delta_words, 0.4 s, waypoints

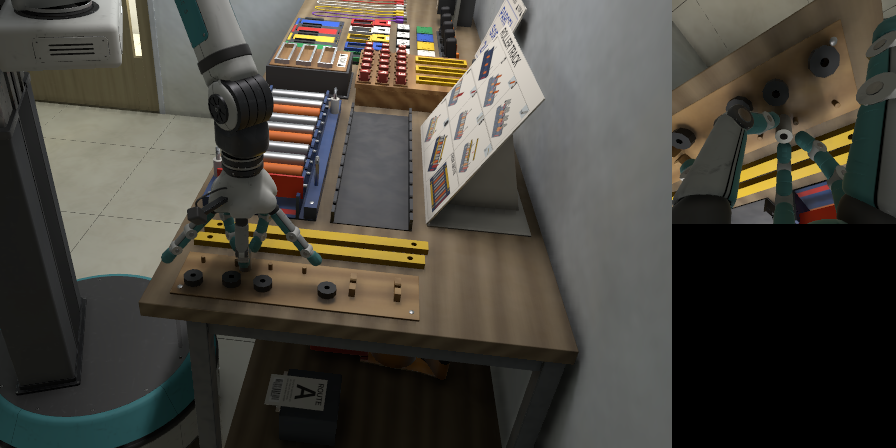R -109 586 770, 0 100 0, -6 0 100, 28, tips 0 -22 146, 112 -37 129, 13 18 147, -13 18 147, -110 -36 132. Base. Camera 1425, 3 56 83, 100 -6 0

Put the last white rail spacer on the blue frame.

R right 0 close 13t500507500i500501500m496495499r504494499l497499497 B500500500
